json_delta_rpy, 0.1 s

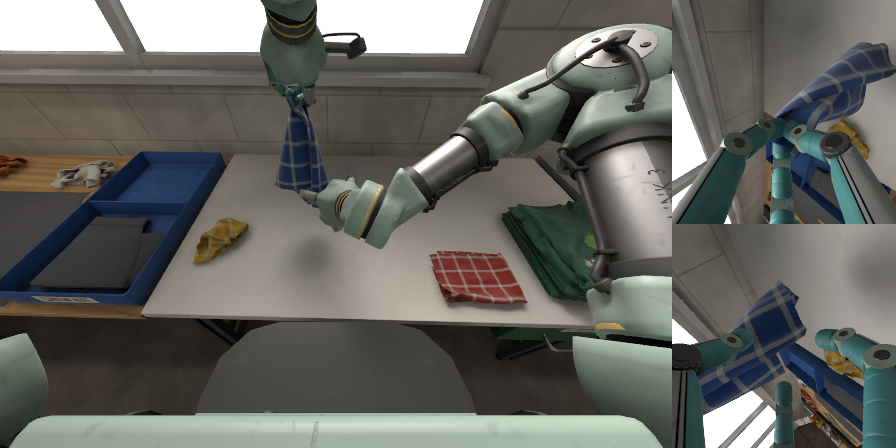R 494 26 1071, 75 33 -57, -61 68 -41, 65, tips 0 -41 147, 35 21 146, -35 20 147. L 571 73 1270, 64 12 -76, -60 -55 -59, 0, tips 0 6 148, 7 -1 149, -8 -7 149. Base. Head 0 49. Camera 104 0 1429, 66 0 -75, 0 -100 0

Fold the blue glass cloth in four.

{"right": {"position": {"x": 3.5, "y": 2.3, "z": -3.4}}, "left": {"grip": 0.24}}
